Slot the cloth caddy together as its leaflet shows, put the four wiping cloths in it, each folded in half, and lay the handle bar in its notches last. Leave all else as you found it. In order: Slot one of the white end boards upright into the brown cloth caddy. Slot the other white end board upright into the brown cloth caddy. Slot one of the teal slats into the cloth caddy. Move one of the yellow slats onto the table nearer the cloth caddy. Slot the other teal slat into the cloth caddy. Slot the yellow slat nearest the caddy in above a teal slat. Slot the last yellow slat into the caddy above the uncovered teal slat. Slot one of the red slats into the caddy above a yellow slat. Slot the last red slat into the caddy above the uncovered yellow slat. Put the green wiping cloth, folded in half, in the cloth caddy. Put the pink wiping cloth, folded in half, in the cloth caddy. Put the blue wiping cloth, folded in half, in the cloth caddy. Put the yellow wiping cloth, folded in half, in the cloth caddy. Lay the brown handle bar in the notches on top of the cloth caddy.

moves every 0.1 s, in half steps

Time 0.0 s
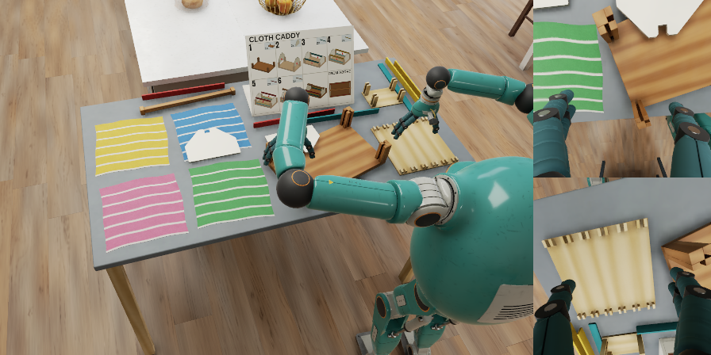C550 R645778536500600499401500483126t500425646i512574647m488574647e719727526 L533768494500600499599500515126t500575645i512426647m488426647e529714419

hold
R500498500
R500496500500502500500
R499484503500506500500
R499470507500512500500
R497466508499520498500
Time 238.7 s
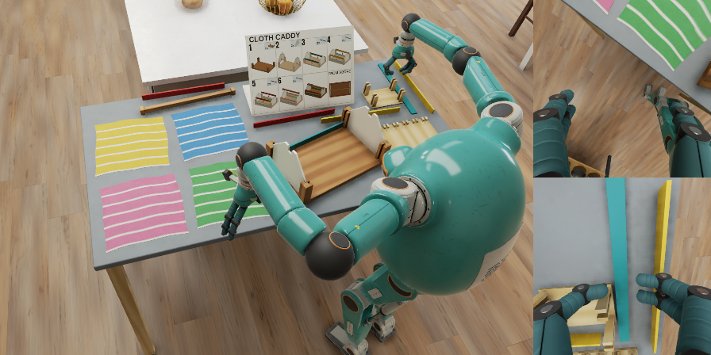C550 R651795638503600497596498528034t500474629i512525631m488526630e682729573 L502753425497600499566502575126t500575645i512426647m488426647e541692361

R500510496
R501512497501500502500
R501512497
R498512496503500501500
R498510496503500503500
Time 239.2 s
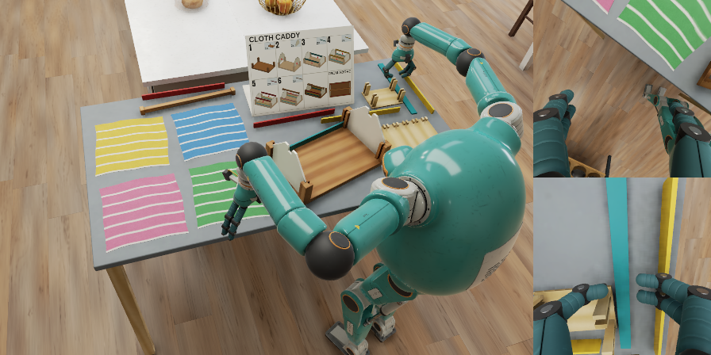C550 R650799637502600499596499527034t500474629i512525631m488526630e685730573 L502753425497600499566502575126t500575645i512426647m488426647e541692361

R501510497
R502510499
R499512498
R499512498501500502500
R500510500
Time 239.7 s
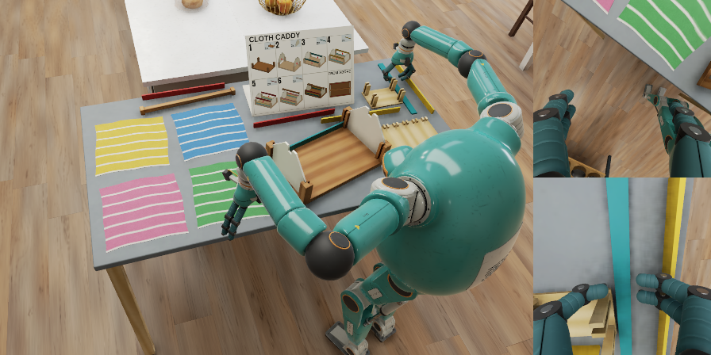C550 R651802636500600499596500527034t500474629i512525631m488526630e687731572 L502753425497600499566502575126t500575645i512426647m488426647e541692361

R500510500
R499512498
R500512500
R501510502
R500508500
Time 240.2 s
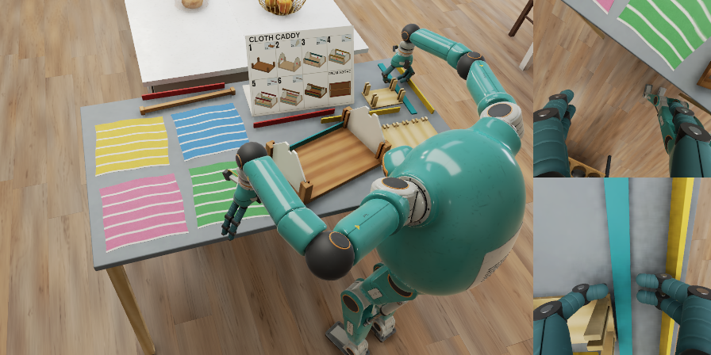C550 R651805636500600499596500527034t500474629i512525631m488526630e687733572 L502753425497600499566502575126t500575645i512426647m488426647e541692361

R500506500
hold
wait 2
R500502500
hold
R500502500
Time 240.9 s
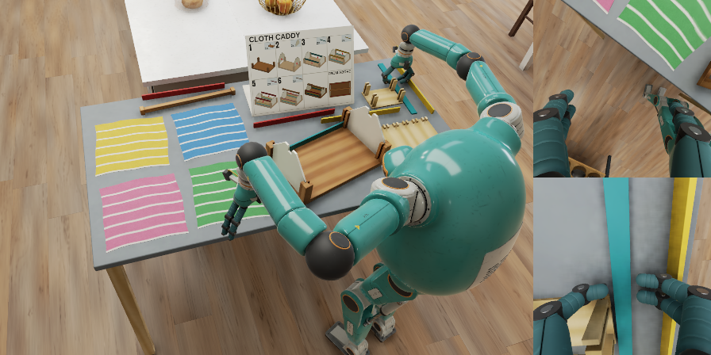C550 R651806636500600499596500527034t500474629i512525631m488526630e687733572 L502753425497600499566502575126t500575645i512426647m488426647e541692361

R500502500
R500504500
hold
R500502500
R500502500
hold
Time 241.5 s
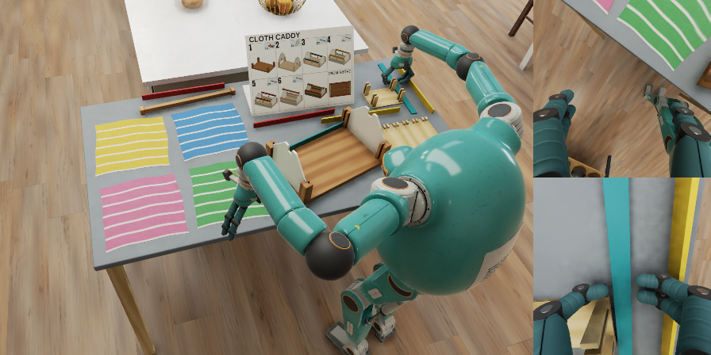C550 R651806636500600499596500527034t500474629i512525631m488526630e687734572 L502753425497600499566502575126t500575645i512426647m488426647e541692361

R500502500
R500504500
hold
hold
R500500500
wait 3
R500502500
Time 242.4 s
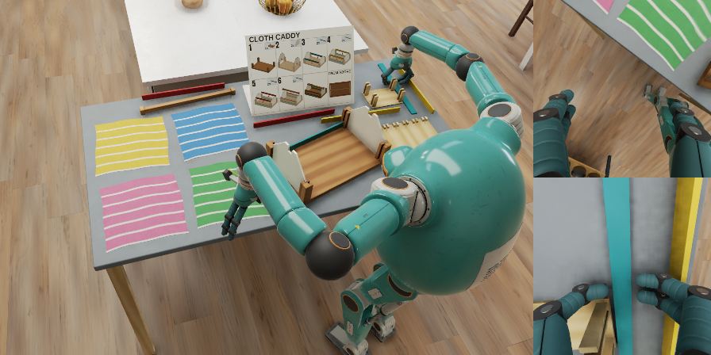C550 R651807636500600499596500527034t500474629i512525631m488526630e686734572 L502753425497600499566502575126t500575645i512426647m488426647e541692361

hold
R500502500
R500502500
R500504500
hold
R500502500
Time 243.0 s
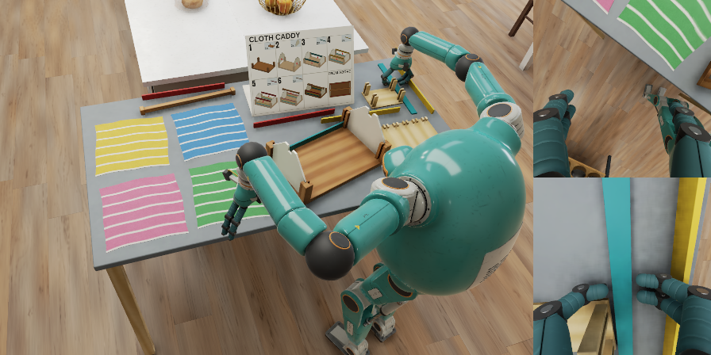C550 R651808636500600499596500527034t500474629i512525631m488526630e686735572 L502753425497600499566502575126t500575645i512426647m488426647e541692361

R500502500
hold
R500502500
R500502500
R500502500
R500502500
hold
Ri500501500
R500502500
hold
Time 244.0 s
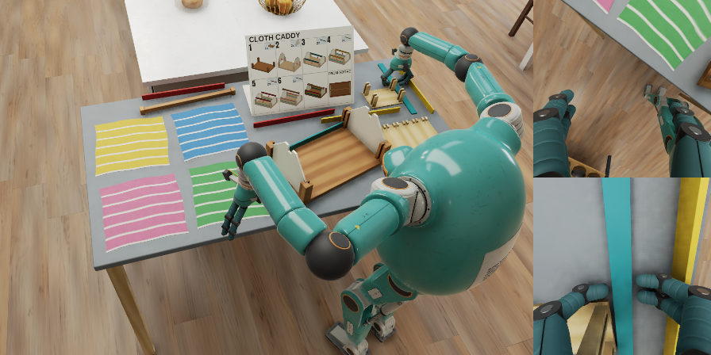C550 R651808636500600499596500527034t500474629i512525630m488525630e686735572 L502753425497600499566502575126t500575645i512426647m488426647e541692361

hold
R500502500m500499501
R500504500
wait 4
Ri500501501
hold
hold
Rt500506501i500494501m500494501
R500502500t500503500i500498500m500497500
R498502501500500500500t500502499
Rt500502499i500498499m500498499
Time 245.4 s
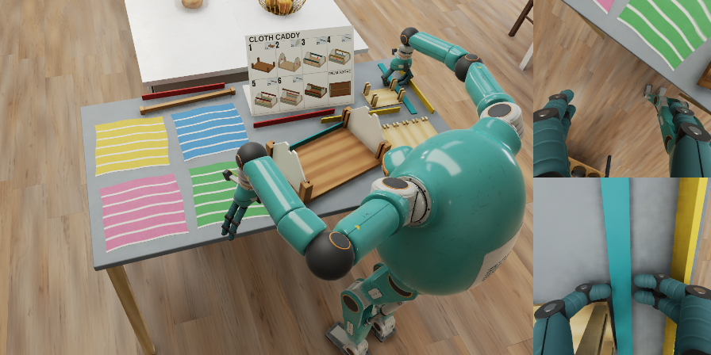C550 R651808636500600499596500527028t500477629i512522630m488522630e686735572 L502753425497600499566502575126t500575645i512426647m488426647e541692361

Rt500502499
R500502500
Rt500502500i500498500m500498500
R500502500
Ri500498500
Rt500502500m500498500
R500504500i500498500
hold
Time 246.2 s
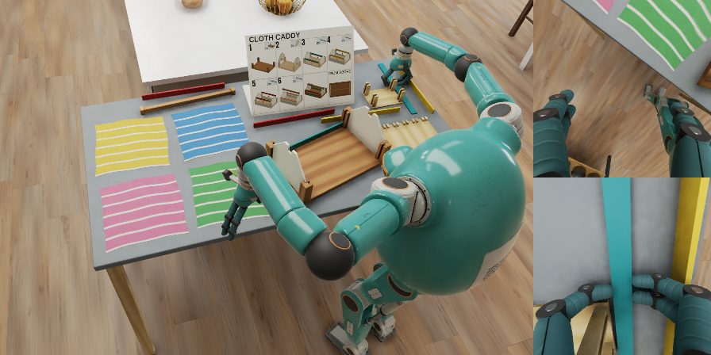C550 R651809636500600500596500527021t500481629i512519630m488519630e686735572 L502753425497600499566502575126t500575645i512426647m488426647e541692361

Ri500498500m500498500
hold
hold
Rt500502500i500498500
hold
R500502500
hold
hold
R500504500
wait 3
R500496500 L502492499503500501500
R500492500
R500486500t500503499i500497499m500498499
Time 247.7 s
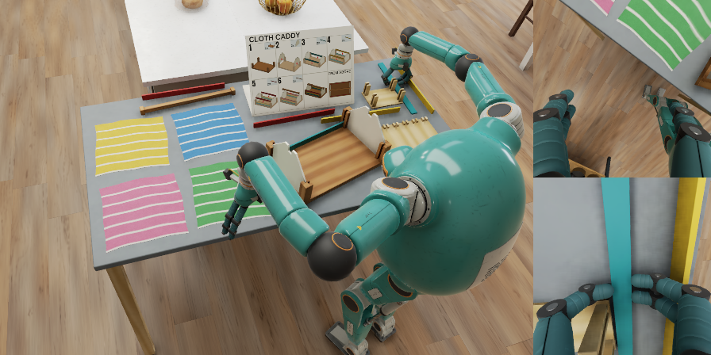C550 R651807636500600499596500527020t500481629i512518630m488519630e686735572 L502752425497600501566502575126t500575645i512426647m488426647e542691361

R500484500
R500482500m500498499
R500482500
R500482500m500498500
R500482500t500503498
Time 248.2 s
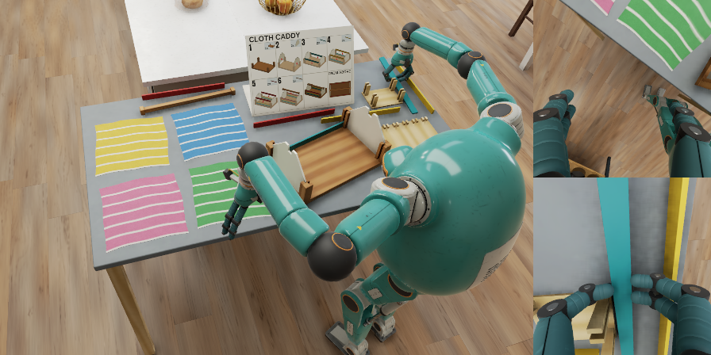C550 R651802636500600500596500527019t500481630i512518630m488518630e687732572 L502752425497600501566502575126t500575645i512426647m488426647e542691361

hold
hold
hold
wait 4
R499502498
hold
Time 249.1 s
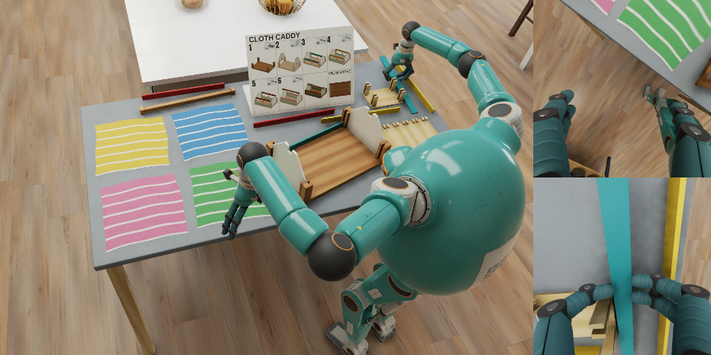C550 R650802636500600499596500527019t500481629i512518630m488518630e688732572 L502752425497600500566502575126t500575645i512426647m488426647e542691361

R502502499
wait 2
Rt500505497i500495499m500496499
Rt500508496i500493498m500494498
Ri500493497
Rt500509495i500493497
